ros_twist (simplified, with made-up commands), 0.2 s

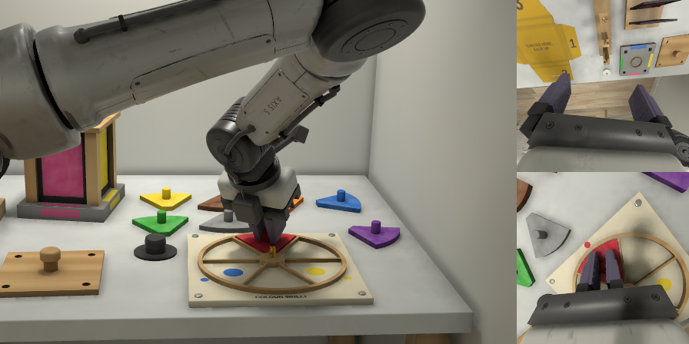R 294 -644 38, 34 -36 -87, -74 -68 0, 13. L 443 -68 288, 1 -2 -100, -52 -85 1, 94. Camera -666 -247 420, 89 -35 -28, -36 -93 3

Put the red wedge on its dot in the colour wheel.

right_twist: {linear: {x: 0.000, y: 0.001, z: -0.003}, angular: {x: 0.00, y: 0.00, z: 0.00}}
right_gripper: {position: 0.036}
left_twist: {linear: {x: 0.000, y: 0.000, z: 0.000}, angular: {x: 0.00, y: 0.00, z: 0.00}}
left_gripper: {position: 0.094}
